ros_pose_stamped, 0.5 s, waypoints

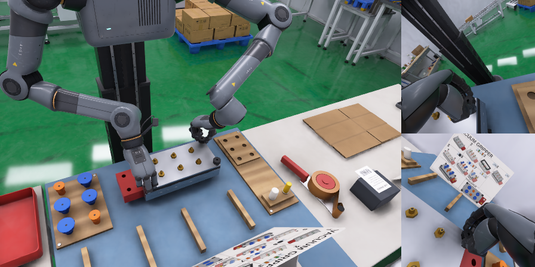R 422 -78 99, 1 2 -100, 100 1 1, 17, tips 14 29 123, 25 62 124, 6 64 124, -14 42 56. L 308 178 100, 1 0 -100, 89 45 1, 17, tips 18 -30 123, 25 -63 125, 6 -63 124, -14 -43 56. Base. Camera 937 -230 821, -62 39 -68, 46 88 9
right_pose: {position: {x: 0.4224, y: -0.0776, z: 0.0994}, orientation: {x: -0.703, y: -0.711, z: -0.010, w: 0.006}}
right_gripper: {position: 0.0169}
right_thumb: {thumb_x: 0.0137, thumb_y: 0.0294, thumb_z: 0.1226}
right_index: {index_x: 0.0249, index_y: 0.0620, index_z: 0.1239}
right_middle: {middle_x: 0.0056, middle_y: 0.0635, middle_z: 0.1239}
right_ring: {ring_x: -0.0135, ring_y: 0.0425, ring_z: 0.0563}
left_pose: {position: {x: 0.3076, y: 0.1780, z: 0.1004}, orientation: {x: 0.525, y: 0.851, z: 0.001, w: 0.006}}
left_gripper: {position: 0.0169}
left_thumb: {thumb_x: 0.0182, thumb_y: -0.0298, thumb_z: 0.1228}
left_index: {index_x: 0.0250, index_y: -0.0632, index_z: 0.1248}
left_middle: {middle_x: 0.0056, middle_y: -0.0631, middle_z: 0.1241}
left_ring: {ring_x: -0.0135, ring_y: -0.0427, ring_z: 0.0563}
base: {forward: 0.0000, left: 0.0000, turn_left: 0.000}

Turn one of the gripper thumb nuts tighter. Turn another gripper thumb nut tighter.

right_pose: {position: {x: 0.4235, y: -0.0784, z: 0.0993}, orientation: {x: -0.723, y: -0.690, z: -0.006, w: 0.003}}
right_gripper: {position: 0.0021}
right_thumb: {thumb_x: 0.0263, thumb_y: 0.0722, thumb_z: 0.0996}
right_index: {index_x: 0.0230, index_y: 0.0418, index_z: 0.1152}
right_middle: {middle_x: 0.0056, middle_y: 0.0429, middle_z: 0.1136}
right_ring: {ring_x: -0.0133, ring_y: 0.0418, ring_z: 0.0570}
left_pose: {position: {x: 0.3070, y: 0.1795, z: 0.1003}, orientation: {x: 0.540, y: 0.842, z: 0.004, w: 0.000}}
left_gripper: {position: 0.0022}
left_thumb: {thumb_x: 0.0219, thumb_y: -0.0706, thumb_z: 0.1018}
left_index: {index_x: 0.0230, index_y: -0.0385, index_z: 0.1139}
left_middle: {middle_x: 0.0056, middle_y: -0.0424, middle_z: 0.1132}
left_ring: {ring_x: -0.0134, ring_y: -0.0420, ring_z: 0.0569}
